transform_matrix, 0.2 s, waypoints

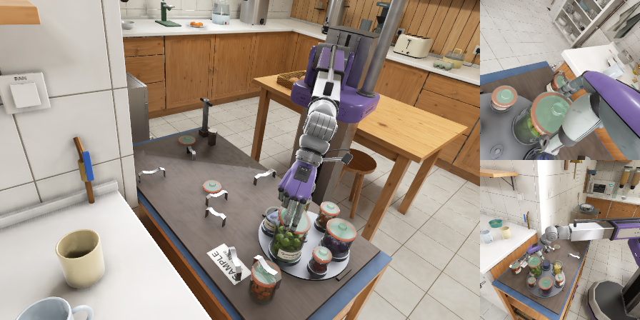R 803 317 162, -1 0 -100, 97 24 -1, 82, tips 16 -1 122, 23 95 122, 6 97 123, -8 28 64, -17 31 56. Base. Camera 1367 521 674, -69 -49 -54, -63 77 11
matrix: -0.235 0.972 -0.006 0.803 0.972 0.235 -0.003 0.317 -0.001 -0.007 -1.000 0.162; gripper: 0.082; thumb: 0.016 -0.001 0.122; index: 0.023 0.095 0.122; middle: 0.006 0.097 0.123; ring: -0.008 0.028 0.064; little: -0.017 0.031 0.056
base: 0.000 0.000 0.000

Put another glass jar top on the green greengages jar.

matrix: -0.235 0.972 -0.005 0.803 0.972 0.235 -0.002 0.319 -0.001 -0.005 -1.000 0.143; gripper: 0.066; thumb: 0.015 0.017 0.122; index: 0.023 0.092 0.123; middle: 0.006 0.083 0.123; ring: -0.008 0.028 0.063; little: -0.017 0.031 0.057
